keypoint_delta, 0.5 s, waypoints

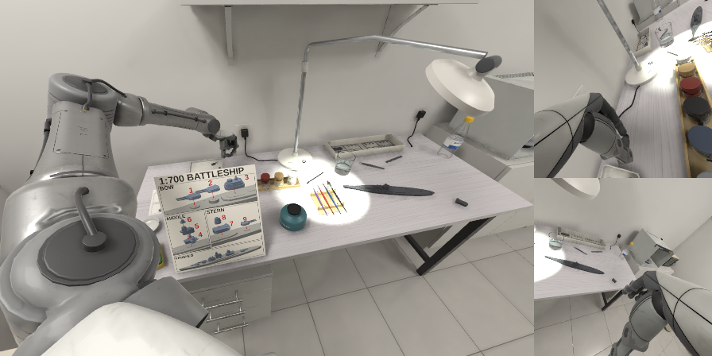R 559 269 196, 0 100 0, 57 0 82, 104, tips 9 -10 133, 25 112 135, 7 113 135, -11 113 131. L -170 525 751, 0 100 0, -70 0 -72, 0, tips 18 -40 123, 19 -59 124, 7 -47 77, -11 -44 68. Base. Head 34 41. Camera 625, 0 66 75, 100 0 0

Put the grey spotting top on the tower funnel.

R500500500500500500500500500 L600500410494500511506500489t500498499i500502499m500500500r500500500 B500500500
